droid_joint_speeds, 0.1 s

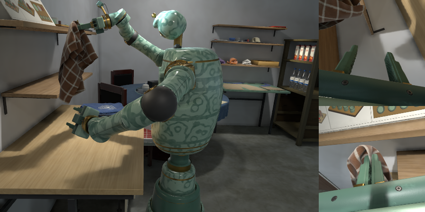R joints 123 31 -77 113 82 -94 -80, 516 -45 1436, 93 26 -27, 27 -96 0, 2. L joints 86 78 -116 123 -92 -29 56, 464 220 1089, 71 -71 -5, 33 39 -86, 55. Torso joints 388. Base. Camera 155 1142 1397, -3 -97 -26, -100 2 5

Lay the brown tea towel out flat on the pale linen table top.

[0.00, 0.00, 0.00, 0.00, 0.00, 0.00, 0.00, 1.00, 0.02, -0.09, -0.14, -0.18, -0.79, -0.30, 0.34, 0.50, 0.000, 0.000, 0.000, 0.00]
